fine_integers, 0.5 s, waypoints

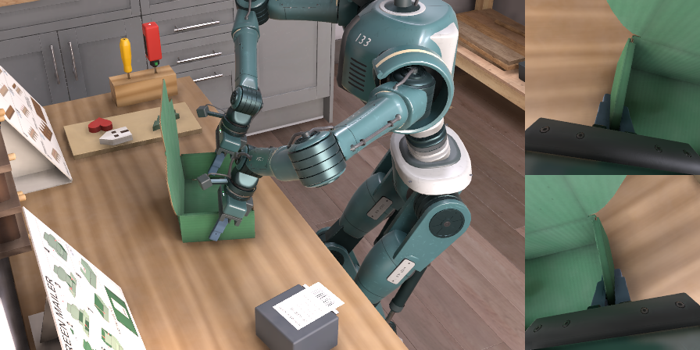R 469 -26 832, 44 2 -90, 4 -100 0, 9. L 462 224 821, 45 1 -89, 4 -100 1, 9. Base. Camera 377 1571 1877, -2 -83 -56, -100 4 -2
46898,-2590,83221,-30517,-579,-7108,871,46152,22413,82139,-30534,-711,-7256,926,0,0,0

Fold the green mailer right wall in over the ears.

47435,-2696,80380,-30460,-536,-7198,694,46249,22692,80222,-30588,-728,-7348,735,4,5,1
